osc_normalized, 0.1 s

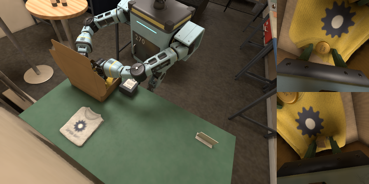R 448 -273 39, 1 -1 -100, 100 3 1, 43. L 391 -133 33, 0 1 -100, -83 -55 0, 64. Base. Camera 738 506 900, -47 -35 -81, -71 70 10

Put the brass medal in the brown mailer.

[0.000, 0.000, 0.000, 0.000, 0.000, 0.000, 0.16, 0.000, 0.000, 0.000, 0.000, 0.000, 0.000, -0.16, 0.000, 0.000, 0.000]
